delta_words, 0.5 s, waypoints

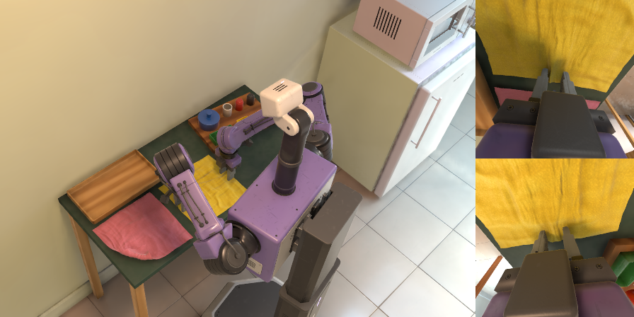R 67 1659 1268, 0 100 0, -68 0 73, 33. L -94 1659 1117, 0 100 0, 68 0 -73, 28. Base. Camera 1672, 5 78 63, 100 -7 0

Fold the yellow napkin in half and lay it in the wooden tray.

R left 4 down 3 near 1 tipaway 0 close 24 L right 2 down 3 away 4 tipaway 0 close 19 B500500500
